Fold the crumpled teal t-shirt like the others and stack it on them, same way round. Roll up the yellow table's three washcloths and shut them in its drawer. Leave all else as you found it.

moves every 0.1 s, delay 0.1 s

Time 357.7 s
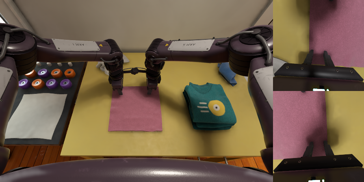C557 R520660351495600500500500600035e570553306 L479660350506600500500500400035e430552305 E500556

hold
R500500499 L500500499
R500502499 L500501499
R500503499 L500502499
R500502499 L500502499
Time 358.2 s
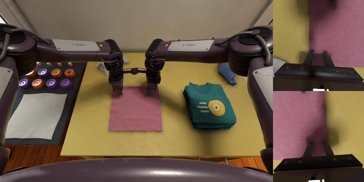C557 R519661351495600500500500600035e570554306 L479661351506600500500500400035e430552305 E500556

R500502499 L500503499
R500503499 L500503499
R500502499500500500492 L500502499500500500492
hold
hold
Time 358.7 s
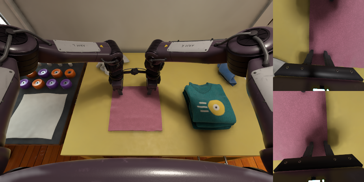C557 R519661352495600500500500600035e569554306 L479661351506600500500500400035e430553305 E500556

hold
hold
L500502498500500500503
R500502499500500500496 L500503498500500500496
L500502498
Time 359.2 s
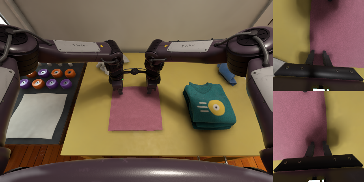C557 R519661352495600500500500600024e569554306 L479661351506600500500500400030e430553305 E500556

hold
hold
L500502498499500500492
hold
R500502498500500500493 L500503498500500500496
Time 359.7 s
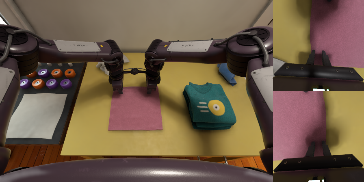C557 R519661352495600500500500600024e569554306 L479661351506600500500500400023e431553305 E500556

hold
L500502498
R501502499499500501504
hold
R501503498500500500500
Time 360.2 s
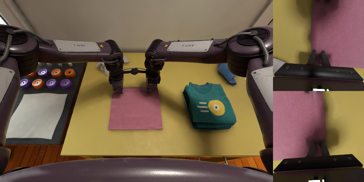C557 R519661352494600500500500600018e569554306 L480661351506600500500500400019e430553305 E500556

R501503498500500499495 L500502498500500500493
hold
R501502499
L500503498500500500504
L500502498500500500510
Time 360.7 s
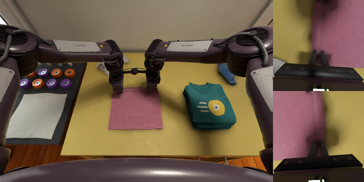C557 R519661352495600500500500600013e569554306 L480661351506600501500501400013e430553305 E500556

R501503498
R501503498500501500496 L500503498499501500496
hold
R501503498500500500500
hold
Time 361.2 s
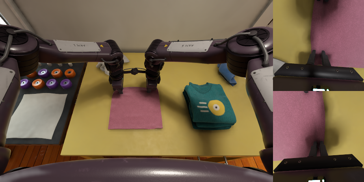C557 R519661352495600500500500600010e569554306 L480661351506600500500500400010e430553305 E500556

hold
L500502498
R501502498500500500496 L500502498500500500496
hold
R501503499
hold
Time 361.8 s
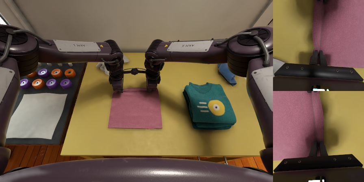C557 R519661352495600500500499600010e569554306 L480661351506600500500500400006e430553305 E500556

R501503498499500500504
R501503498499500500509 L499502498500500501509
R501503498500500500490 L499503498500500501490
hold
L499502499
